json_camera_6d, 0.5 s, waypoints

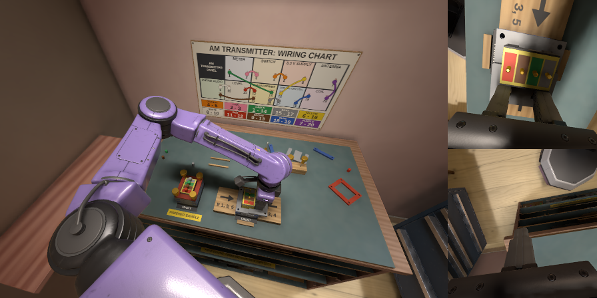R 463 322 331, 0 67 75, -98 -14 13, 0. L 128 187 634, -4 66 75, 20 -73 65, 37. Base. Head 36 48. Camera 663, 0 -67 -74
{"right": {"position": [0.463, 0.322, 0.331], "rotation": [-0.193, 0.731, -0.654, -0.981, -0.143, 0.130], "gripper": 0.000}, "left": {"position": [0.128, 0.187, 0.634], "rotation": [-0.979, -0.177, 0.099, 0.199, -0.731, 0.653], "gripper": 0.037}, "base": [0.000, 0.000, 0.000], "head": [0.623, 0.837]}

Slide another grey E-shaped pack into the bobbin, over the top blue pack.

{"right": {"position": [0.462, 0.322, 0.330], "rotation": [-0.193, 0.732, -0.653, -0.981, -0.142, 0.130], "gripper": 0.000}, "left": {"position": [0.131, 0.178, 0.623], "rotation": [-0.979, -0.179, 0.098, 0.199, -0.730, 0.653], "gripper": 0.024}, "base": [0.000, 0.000, 0.000], "head": [0.623, 0.836]}
